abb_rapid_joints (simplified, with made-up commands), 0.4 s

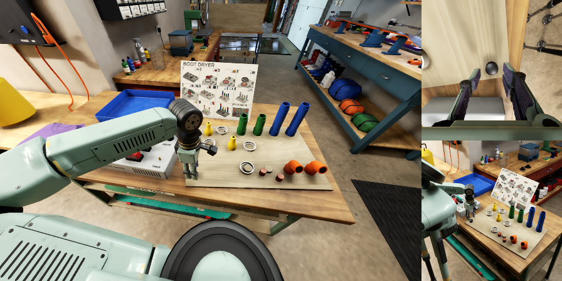R joints -96 108 77 137 69 85 49, 512 121 61, 0 0 -100, -100 3 0, 45. Torso joints 607. Base. Camera 235 12 518, 69 11 -72, 16 -99 0
MoveAbsJ [-95.6,107.8,77.2,137.3,68.5,85.4,49.0], v10, fine, tool0;
g_MoveTo 45.3;
Set_torso [607.2];
Set_base [0.0,0.0,0.0];

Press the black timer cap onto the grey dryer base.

MoveAbsJ [-95.0,106.4,81.4,138.6,72.6,83.3,48.0], v80, fine, tool0;
Set_base [0.0,-0.1,0.0];
